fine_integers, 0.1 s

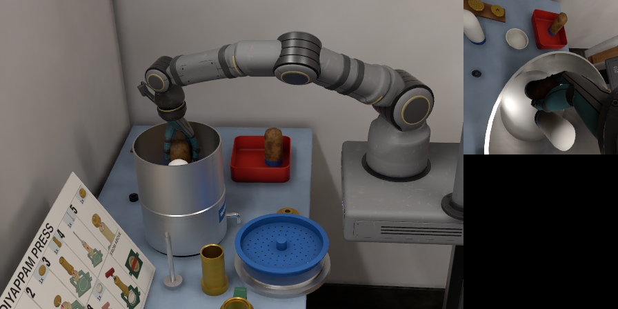R 573 -18 938, 40 29 -87, -71 -51 -49, 51, tips 15 35 104, 17 100 99, 2 99 105. Base. Camera 237 1311 1780, 12 -84 -53, -99 -11 -5
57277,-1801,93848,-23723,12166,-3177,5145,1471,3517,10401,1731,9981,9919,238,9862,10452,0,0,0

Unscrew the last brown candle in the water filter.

57040,-1468,93812,-24561,10060,-2626,3605,1652,5949,9232,1604,9116,10396,448,8410,10781,-10,-8,2
